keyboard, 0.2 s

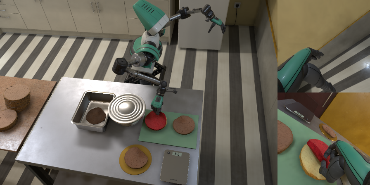R 2 1507 1107, -9 98 -20, -39 -22 -90, 0, tips 18 37 106, 19 53 108, 7 45 63, -10 42 56, -22 42 51. L 526 1319 1780, 0 100 0, -98 0 21, 96, tips 15 12 123, 21 -106 124, 4 -106 125, -13 -107 122, -28 -104 102. Base. Camera 1566, -7 75 66, 100 9 0

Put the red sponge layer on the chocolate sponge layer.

R> a5 r21 s8 k2 j1
